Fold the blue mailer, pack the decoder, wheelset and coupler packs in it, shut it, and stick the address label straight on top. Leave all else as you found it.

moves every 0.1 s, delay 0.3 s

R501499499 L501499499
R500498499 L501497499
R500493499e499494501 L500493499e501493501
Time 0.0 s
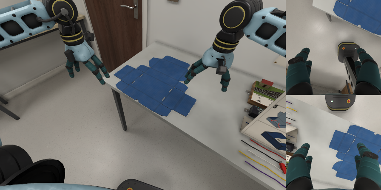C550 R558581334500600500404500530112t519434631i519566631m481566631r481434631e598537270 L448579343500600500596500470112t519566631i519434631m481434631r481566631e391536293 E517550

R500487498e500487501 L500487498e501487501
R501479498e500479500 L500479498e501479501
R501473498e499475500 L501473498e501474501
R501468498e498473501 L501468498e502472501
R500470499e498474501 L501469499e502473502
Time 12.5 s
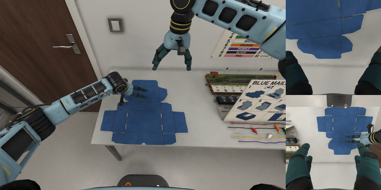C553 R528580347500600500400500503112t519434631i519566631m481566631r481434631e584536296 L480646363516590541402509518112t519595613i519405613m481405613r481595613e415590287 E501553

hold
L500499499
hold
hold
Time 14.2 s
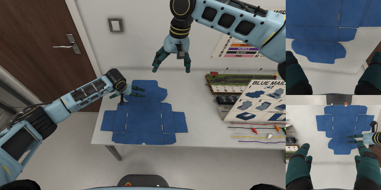C553 R528585348499600503400499503112t519434631i519566631m481566631r481434631e586538296 L478646360511594534401510504112t519595613i519405613m481405613r481595613e417589288 E501553

R506559505509501503500e511522495
R506559505509500503500
R507559506509500502500
R507558506509501502500
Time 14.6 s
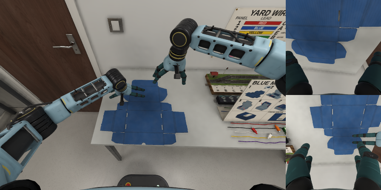C553 R530605351497599512400497504112t519434631i519566631m481566631r481434631e590547294 L477646360511594533401510504112t519595613i519405613m481405613r481595613e416589288 E501553

R507559506509501503500
R507559505509501503500
R507559505509501503500
R506556505509501502500e494526497
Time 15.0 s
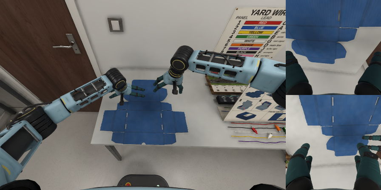C553 R532625353495597522400494504112t519434631i519566631m481566631r481434631e593555293 L478645360511594534401510504112t519595613i519405613m481405613r481595613e416589288 E501553

R504539503e495517498
R502520501504500501500
hold
hold
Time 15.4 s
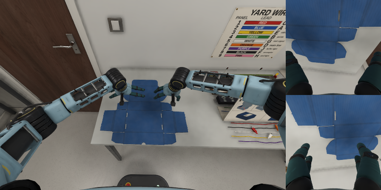C553 R534646356492595531401490505112t519434631i519566631m481566631r481434631e592565292 L477645360511594534401510504112t519595613i519405613m481405613r481595613e416589288 E501553

hold
hold
hold
hold
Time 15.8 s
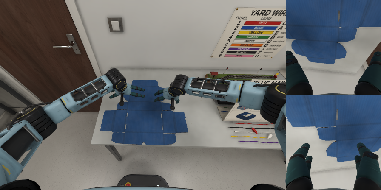C553 R535651356491594534401489504112t519434631i519566631m481566631r481434631e592567291 L478646360511594534401510504112t519595613i519405613m481405613r481595613e416589288 E501553

hold
R500498498
hold
R500499499
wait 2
R499518498 L499517498
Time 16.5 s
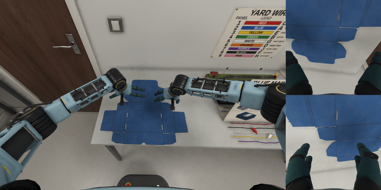C553 R535651356492594534401489504112t519434631i519566631m481566631r481434631e592567291 L478646360511594534401510504112t519595613i519405613m481405613r481595613e416589288 E501553

R499536497 L499535497
R499545497 L499552497501500499500
R499540498 L499556497
R500530498 L499548497
R500522497 L499536496
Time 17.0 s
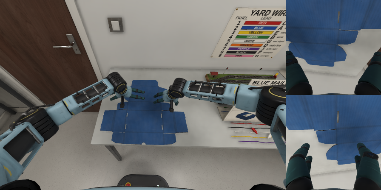C553 R535658356492594534401490504112t519434631i519566631m481566631r481434631e590570291 L477653360511594533401510504112t519595613i519405613m481405613r481595613e417591288 E501553

R500513497 L499526497
L500520497
L500513498
hold
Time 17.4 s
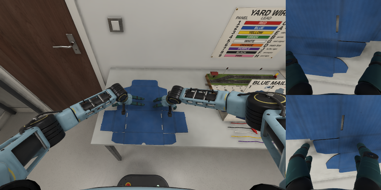C553 R535669356491594534401489504112t518434631i519566631m481566631r481434631e586576291 L477669359511593534401511504112t519595613i519405613m481405613r481595613e422596285 E501553

hold
Rt501502501
hold
Rt502502501 Lt501498501
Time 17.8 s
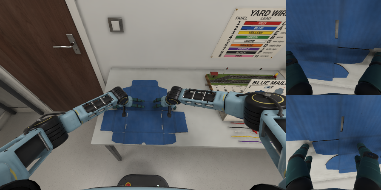C553 R534669356492594534401490504112t518433631i519566631m481566631r481434631e585577292 L477673359511593534401510504112t518595612i519405613m481405613r481595613e424597285 E501553

R501501495 L500500495
R501499488 L500498488
R501498478t502502501e514496495 L501498478t501500500
R500499468e517496493 L500499469
R500499463 L500500463t501502498
